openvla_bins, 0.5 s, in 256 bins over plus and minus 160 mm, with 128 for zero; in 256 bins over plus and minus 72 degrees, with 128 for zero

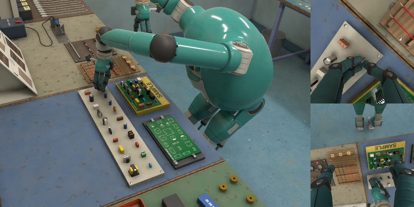R -59 -286 1385, -5 79 61, 37 59 -72, 126, tips 0 -75 146, 12 74 147, -12 74 147. L -224 -69 1379, -14 81 57, 40 -47 78, 0, tips 0 8 145, 12 -8 147, -12 -7 146. Base. Camera 834, 5 -79 -61

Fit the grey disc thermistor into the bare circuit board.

128 128 128 128 128 128 255 128 128 128 128 128 128 128 128 128 164 119 82 128 128 128 0 128 128 128 128 128 128 128 128 128 128 128 128
